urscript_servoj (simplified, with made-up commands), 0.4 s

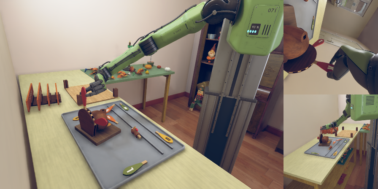R joints -17 59 36 75 -19, 360 -632 210, 92 -31 -24, 35 92 16, 16, tips 10 25 124, 15 68 125, 7 45 63, -11 43 56. Torso joints 828. Base. Camera 901 -168 495, -87 -32 -37, -37 93 6
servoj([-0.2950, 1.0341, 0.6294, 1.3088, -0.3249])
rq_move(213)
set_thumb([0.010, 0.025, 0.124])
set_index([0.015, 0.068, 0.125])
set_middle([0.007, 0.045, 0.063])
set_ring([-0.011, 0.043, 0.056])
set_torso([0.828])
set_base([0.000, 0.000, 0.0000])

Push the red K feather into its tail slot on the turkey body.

servoj([-0.2715, 1.0127, 0.6264, 1.2719, -0.3442])
rq_move(210)
set_thumb([0.009, 0.024, 0.124])
set_index([0.015, 0.070, 0.125])
set_torso([0.830])
set_base([0.000, 0.000, 0.0001])
